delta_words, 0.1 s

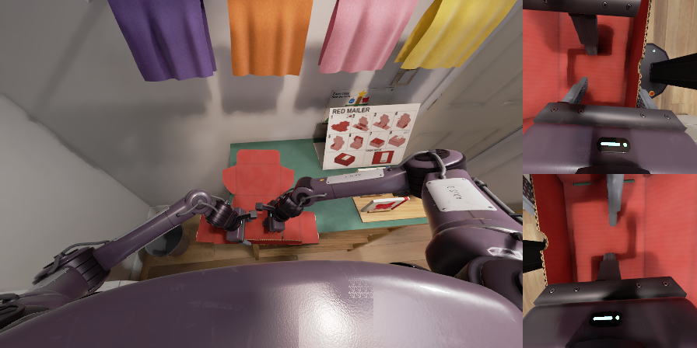R 17 725 235, -38 92 0, -3 -1 100, 0. L -52 707 197, 38 93 0, -1 0 -100, 81. Base. Head -5 56. Camera 1587, 0 83 56, 100 0 0

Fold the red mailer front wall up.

R right 3 down 8 near 5 tipnear 1 tipright 1 L down 17 away 2 tipaway 0 close 1 B500500500
